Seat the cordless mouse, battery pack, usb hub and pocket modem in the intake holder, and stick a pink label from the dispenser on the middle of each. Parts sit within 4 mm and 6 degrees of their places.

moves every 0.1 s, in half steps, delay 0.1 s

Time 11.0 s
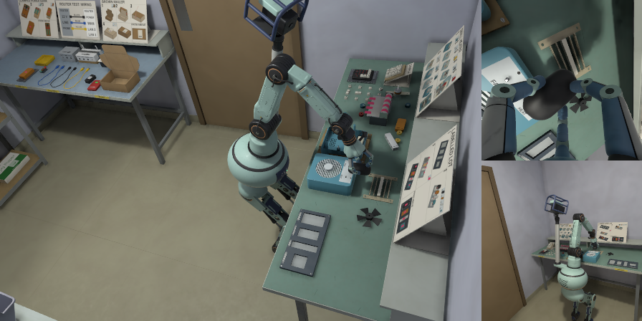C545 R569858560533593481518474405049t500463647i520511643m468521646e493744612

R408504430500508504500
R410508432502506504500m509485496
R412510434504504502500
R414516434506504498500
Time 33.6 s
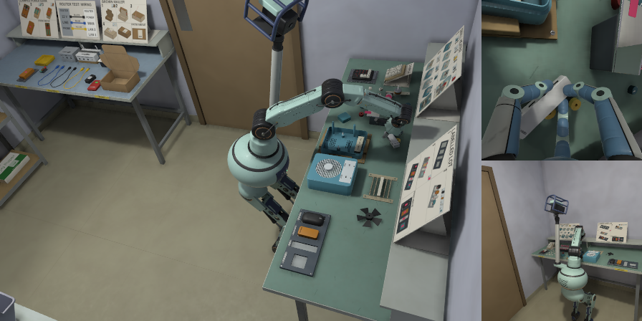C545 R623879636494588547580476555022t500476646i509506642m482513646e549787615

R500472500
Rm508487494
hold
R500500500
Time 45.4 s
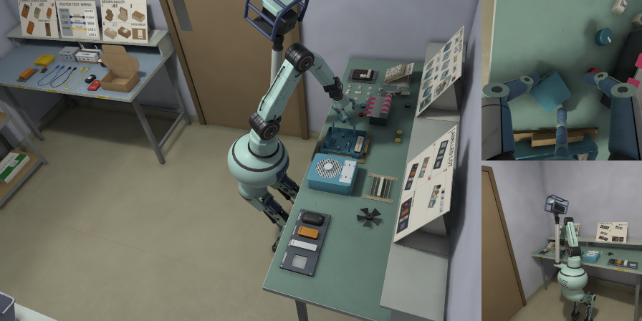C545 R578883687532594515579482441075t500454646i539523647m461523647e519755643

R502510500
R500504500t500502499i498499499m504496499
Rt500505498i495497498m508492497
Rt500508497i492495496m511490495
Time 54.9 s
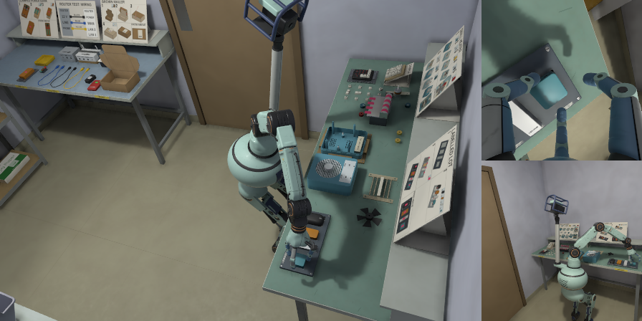C545 R488879466486593467402482491077t500453647i540523647m460523647e489773560

Rt500470500i523513500m474515500
Ri522513497m478513497
Rt500486497
Rt500492498
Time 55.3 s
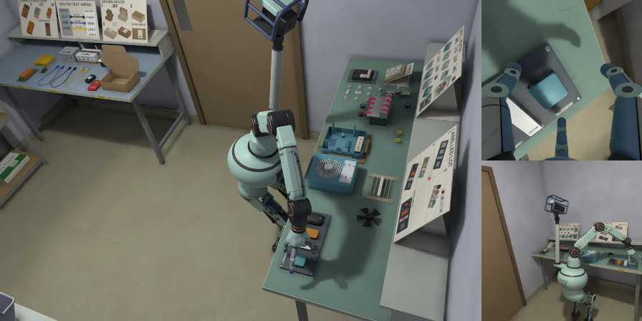C545 R488879466486593467402482491142t500421648i568540647m431540647e489773560

hold
hold
Rt500501500
R500494500
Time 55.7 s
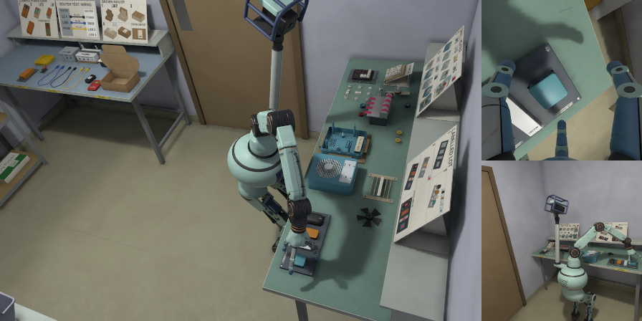C545 R488879466486593467402482491142t500416646i570541647m430541646e489773560

R500486500
R508482512500496500500
R519486534502488500500
R531486559502478498500t500512500i490494500m511494500
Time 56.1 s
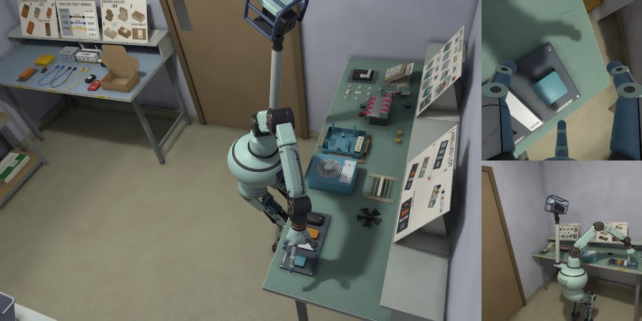C545 R489876468487593467402482489142t500418647i570541646m430541646e490771561

R542480579504470496500
R552478593504466496500t500511500i490494500m510494500
R558478601504462496500t500507500i491494500m510494500
R557478605504460496500t500506500i490494500m510494500
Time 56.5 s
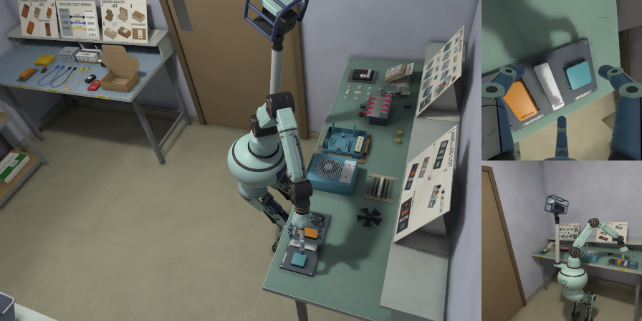C545 R501871488498594466408485463118t500432647i558533647m443533647e491758577

R557478607506460496500t500505500i490494500m510494500
R559478609506458498500t500506500i490495500m510494500
R561480608504458500500t500507500i490494500m510494500
R561480610504458500500t500508500i490494500m510494499
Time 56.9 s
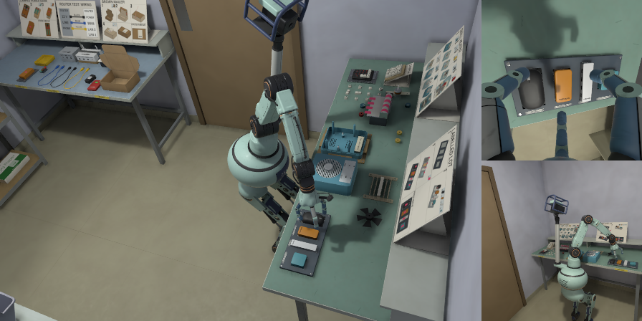C545 R514867512509595469424486437094t500440647i545526647m455526647e491749594

R561482608504458502500t500509499i490494496m510494494
R561482608504458502500t500509500i490494492m510494491
R561484610504458502500t500509500i489494488m512493488
R561484610502458502500t500511495i490494489m510494491
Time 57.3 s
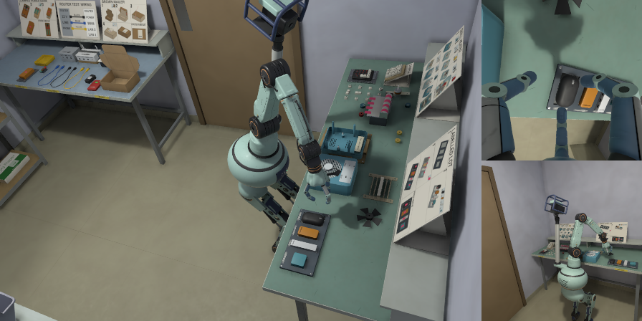C545 R527863536515595474447486416065t500451647i532518639m469518638e489743609

R561484608502458502500t500512492i490495494m509495495
R561486608502460502500t500512489i495498497m502499498
R563488610502460500500t500513490i495497499m504498499
R563488610502458500500t500510494
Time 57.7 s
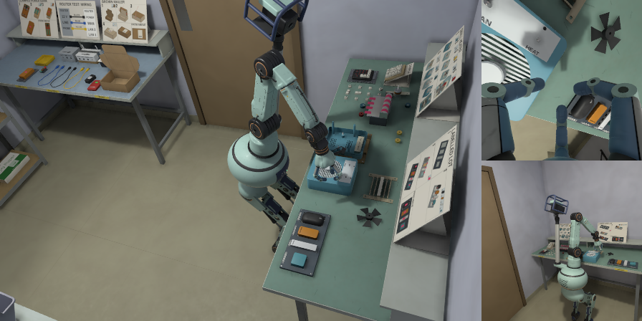C545 R540860559521596479475485404042t500467636i523514633m476514633e483740619

R563488610504458502500t500507497
R565488610504458502500t500503500m501500500
R563492608504458502500t500495503i496498499m503498499
R563492608504458502500t500495501i500500501m500500501
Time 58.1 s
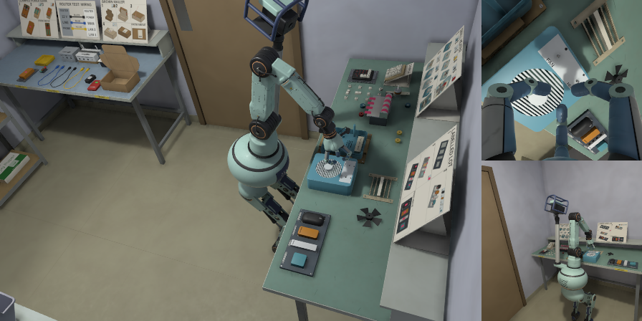C545 R552858580524596486502485401034t500474633i521512632m479512632e480740621

R563494610506460504500t500503499
R565496612506460506500i502501501
R567496612504460506500i501501500
R565498610504460508500
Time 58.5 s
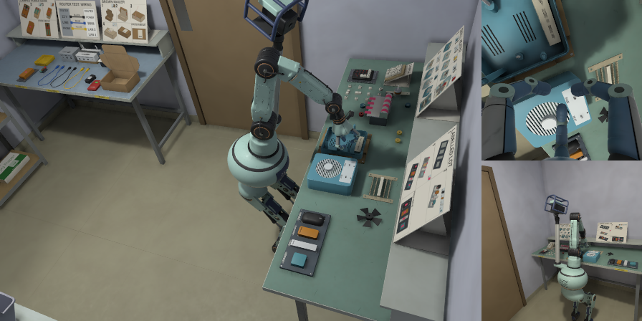C545 R565856604522597495532487406033t500475633i521512633m479512633e484740620

R565500610506460510500
R565504610506460512500
R565506610504460512500
R567510612502462512500
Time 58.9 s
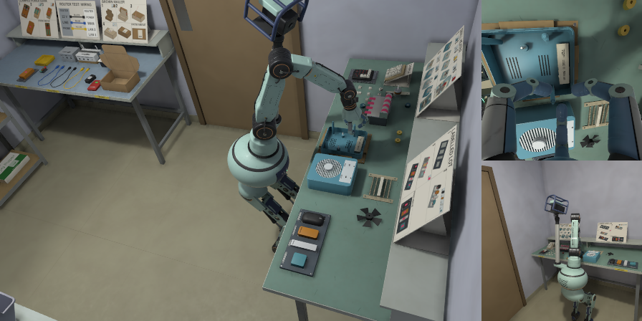C545 R579857628515599502559493419033t500475633i521512633m479512633e497743620

R567512614502464514500
R565518612502464514500
R565522608502464514500
R563526608500466512500
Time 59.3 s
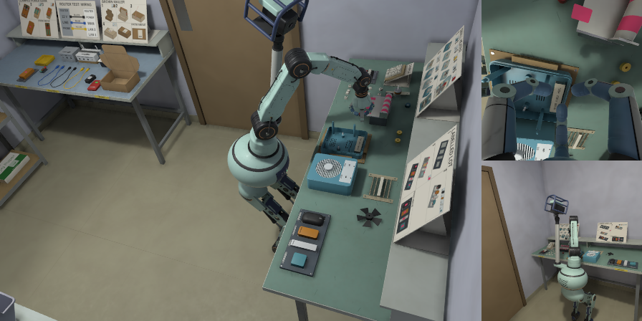C545 R592860652503600504579500438033t500475633i521512633m479512633e515751628

R558530601500470510500
R548528585500476508500
R538526565500482504500
R525518543500488502500
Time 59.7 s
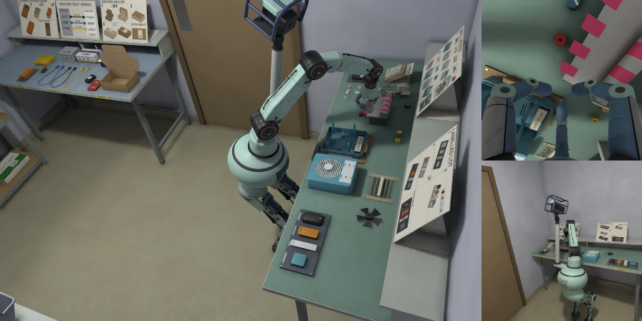C545 R603866672494600503590507456033t500475633i521512633m479512633e532765640

R512508518
hold
hold
hold
